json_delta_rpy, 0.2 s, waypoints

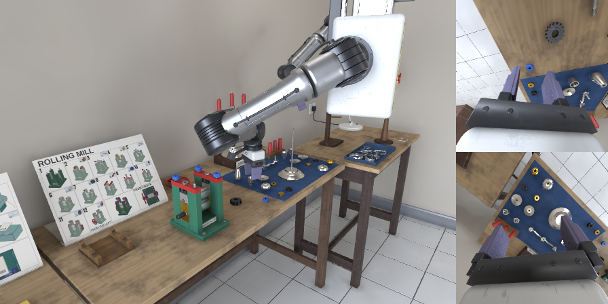R 327 -422 320, -31 -21 -93, -57 82 0, 94. L 359 72 140, 0 0 -100, 78 -63 0, 42. Base. Camera -94 1131 625, 44 -84 -32, -89 -46 -2

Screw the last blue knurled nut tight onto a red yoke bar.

{"right": {"position": {"x": -0.2, "y": 0.0, "z": 0.0}}, "left": {"position": {"x": -17.5, "y": -23.7, "z": -24.0}, "rotation": {"roll": 0.0, "pitch": 0.0, "yaw": 9.0}}}
